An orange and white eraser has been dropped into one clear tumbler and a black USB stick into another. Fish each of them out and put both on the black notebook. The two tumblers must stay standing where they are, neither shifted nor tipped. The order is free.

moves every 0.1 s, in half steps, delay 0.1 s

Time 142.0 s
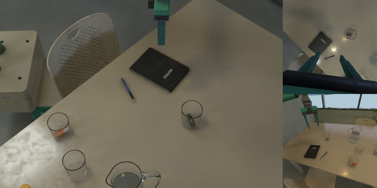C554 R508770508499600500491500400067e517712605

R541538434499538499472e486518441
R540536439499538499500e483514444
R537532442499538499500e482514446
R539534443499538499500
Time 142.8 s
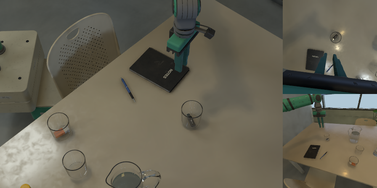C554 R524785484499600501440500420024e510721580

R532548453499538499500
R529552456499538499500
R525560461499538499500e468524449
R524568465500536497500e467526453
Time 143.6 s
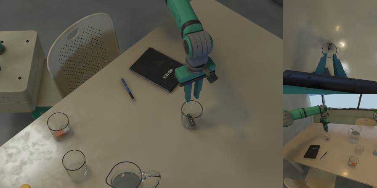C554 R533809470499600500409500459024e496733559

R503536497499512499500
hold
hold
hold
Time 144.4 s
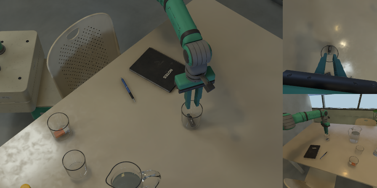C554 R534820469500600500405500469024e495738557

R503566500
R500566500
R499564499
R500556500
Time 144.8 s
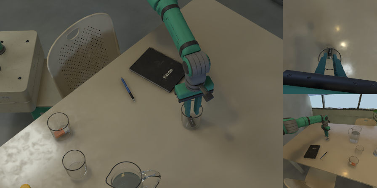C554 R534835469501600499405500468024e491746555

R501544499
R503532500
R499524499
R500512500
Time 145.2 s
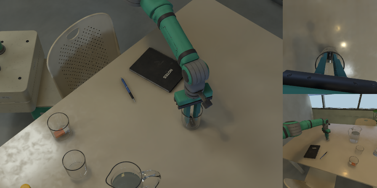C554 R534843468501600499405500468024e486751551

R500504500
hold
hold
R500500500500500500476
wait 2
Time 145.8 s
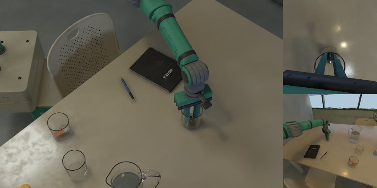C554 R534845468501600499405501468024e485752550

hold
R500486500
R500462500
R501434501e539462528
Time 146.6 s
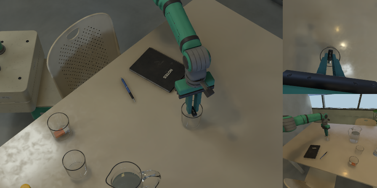C554 R534825468501600498405500468017e494742557

R499468501
R500494500
hold
hold
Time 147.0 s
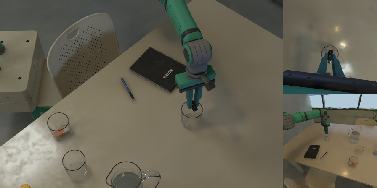C554 R534819468501600498405500468017e495738558

R489500530500506500500
R477500563500510500500
R470500592500516500500e576504624
R461502602501520501500e565502625
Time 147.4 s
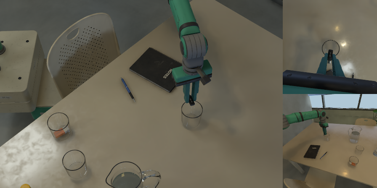C554 R532819475502600498404501471017e503739568

R461502611502522504500e554502622
R462502609502524504500e543504616
R462506609503524503500e532506610
R460510609501524501500e525506607
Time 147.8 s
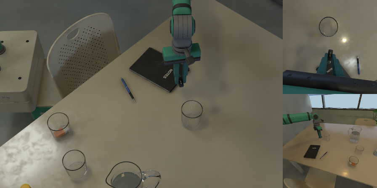C554 R523819499501600497401501489017e515739594

R461522605501524501500e517512603
R463534602503524503500e511518594
R470554586503522503500e503528579
R476568570501520501500e497536562
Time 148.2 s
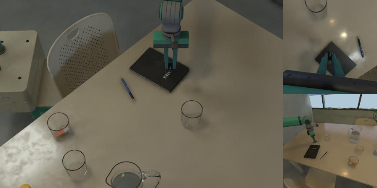C554 R515824521501600498400501506017e519741616

R484570545501514501500e495536538
R491562524500510500500e494532519
R496550507500506500500e494526503
R497540503
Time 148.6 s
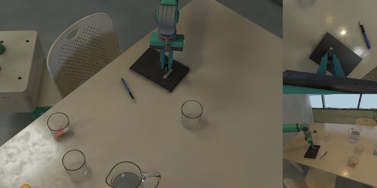C554 R513838529500600498401500516017e518749625

R500528500
R500520500
R500512500
hold
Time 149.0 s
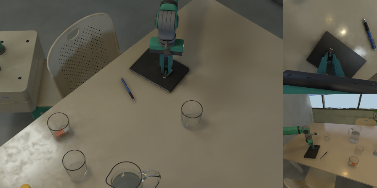C554 R512844529500600498401500516017e517753625

hold
R500500500500500500511
hold
hold
hold
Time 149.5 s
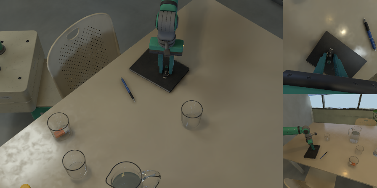C554 R512844529500600498401500516028e517753625

R500486500
R500460500
R494432495500504500500e510458498
R479412484501510501500e511446485
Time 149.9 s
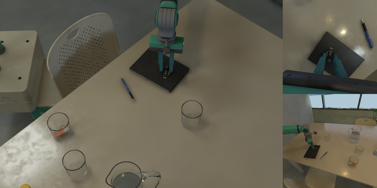C554 R512839529500600498401500516028e517751625

R461408472501514501500e509448470
R440422459501518501500e504458452
R424444450503518500500e500470435
R414466440503520500500e494484421
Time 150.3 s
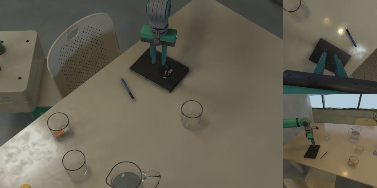C554 R503821522500600499404500527028e519741620

R411482437501520501500e488492416
R407492436503522503500e483498412
R407496436501522501500e478502409
R408500435501522501500e472504409
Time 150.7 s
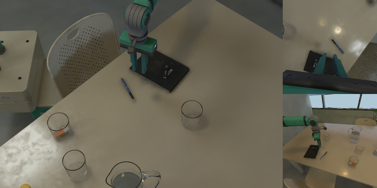C554 R486818511499600500408499540028e517738602

R407500436501522501500e469502409
R407500436500522503500e463502410
R408500435500522503500e459502411
R408500435500522503500e454504411
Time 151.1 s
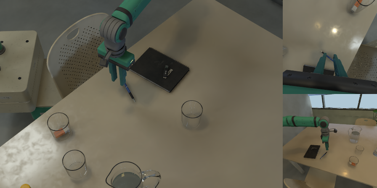C554 R464818495498600502417497556028e510739582

R405498435501524501500e448504412
R407498436501522501500e442502415
R407500436500522503500e438502416
R409500436499522501500e436500422
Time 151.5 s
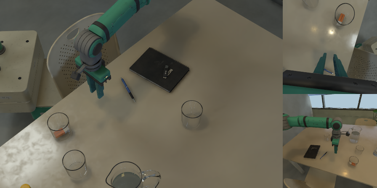C554 R444818481497600504427495569028e498739562

R409500436499520501500e429500424
R409500436500518503500e425500425
R412500439500516503500
R420500445499514501500
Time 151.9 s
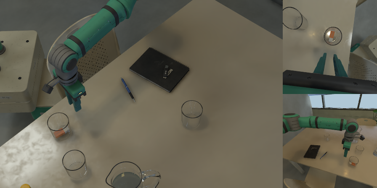C554 R424818468496600506439493579028e483739546

R433500455499512501500
R449500464499510501500
R468498476
R485498489499502499500
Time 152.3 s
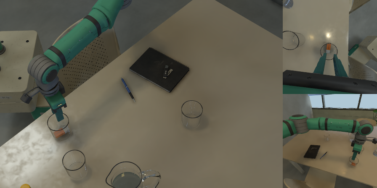C554 R412818460496600506445493583028e469740535

hold
R500500500
hold
hold
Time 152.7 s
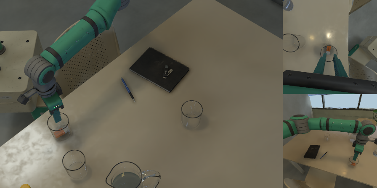C554 R410818458497600506446494584028e467740534

R501500499
R506500500
R507500501e506494503
hold
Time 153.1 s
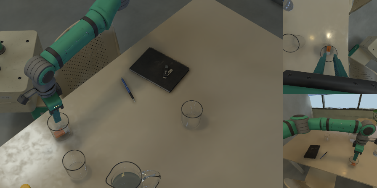C554 R410818458497600506446494584028e467740534

R500498500
hold
hold
R501522499494500497500
R504546496490500493500
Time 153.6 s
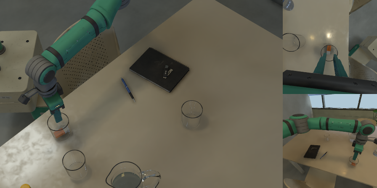C554 R411818458497600505445494584028e467739534

R503562497491500495500
R501566499e497530503
R500568500e493530502
R500564500e490532502
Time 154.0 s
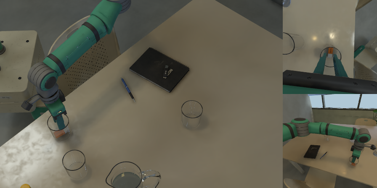C554 R411831457500600500445500584028e467745535

R500554500e492530503
R500544500e493524502
R500532500
R503524500
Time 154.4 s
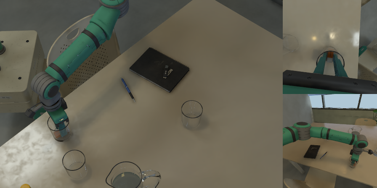C554 R411841458500600500445500584028e465751535

R503512500
hold
R500500500
hold
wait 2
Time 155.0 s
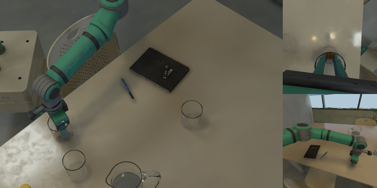C554 R411845458500600500445500584028e465753535

hold
R494500500
hold
hold
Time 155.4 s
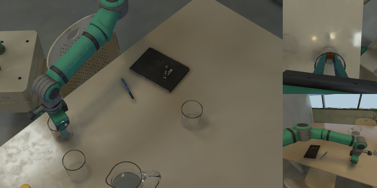C554 R411845458500600500445500584028e465753535

R500500500
hold
R500500500500500500472
hold
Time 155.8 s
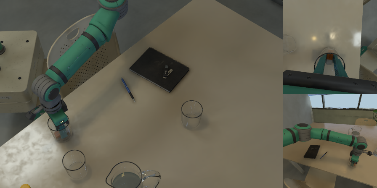C554 R411845457500600500445500584028e464753535

hold
hold
hold
hold
hold
hold
R500498500
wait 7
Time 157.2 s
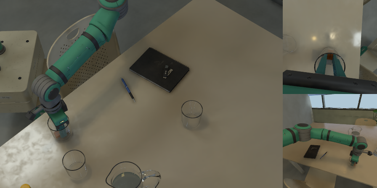C554 R411845457500600500445500584021e464753535

hold
hold
hold
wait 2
R497498500
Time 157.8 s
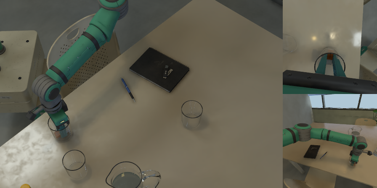C554 R411845457500600500445500584021e464753535

hold
hold
hold
hold
hold
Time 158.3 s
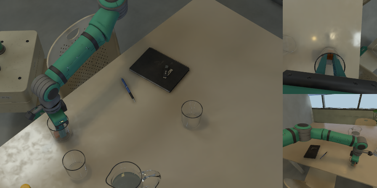C554 R410844457500600500445500584021e464753535

hold
R501498501
hold
hold
hold
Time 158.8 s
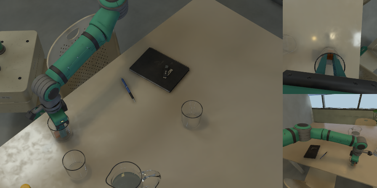C554 R411844458500600500445500584021e465753535

R500498500
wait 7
R500498500
hold
hold
hold
hold
hold
R500498500
hold
hold
hold
hold
hold
R500498500
hold
hold
hold
hold
hold
hold
R500498500
hold
hold
hold
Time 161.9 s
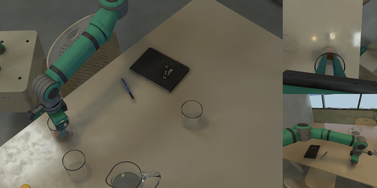C554 R411844458500600500445500584021e464753535

hold
R500498500
hold
hold
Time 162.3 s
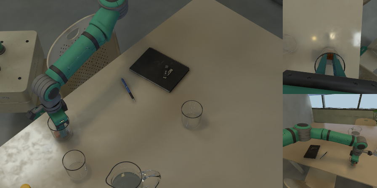C554 R411844458500600500445500584021e465753535

hold
hold
hold
hold
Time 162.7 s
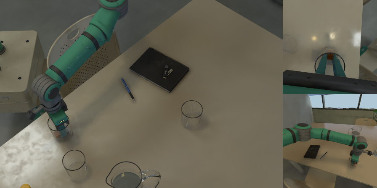C554 R411844458500600500445500584021e465752535

R500498500
hold
hold
hold
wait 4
